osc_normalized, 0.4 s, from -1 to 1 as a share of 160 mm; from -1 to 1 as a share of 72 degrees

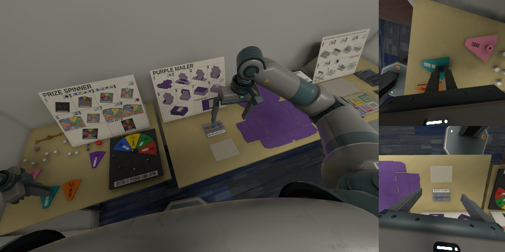R 462 -242 1019, 0 0 -100, 0 100 0, 128. L 342 604 817, 0 0 -100, 85 52 0, 16. Base. Camera 124 -10 1518, 55 -9 -83, -17 -99 0

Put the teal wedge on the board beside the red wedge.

[0.000, 0.000, 0.000, 0.000, 0.000, 0.000, -1.00, 0.005, -0.032, 0.289, 0.000, 0.000, 0.000, 1.00, 0.000, 0.000, 0.000]
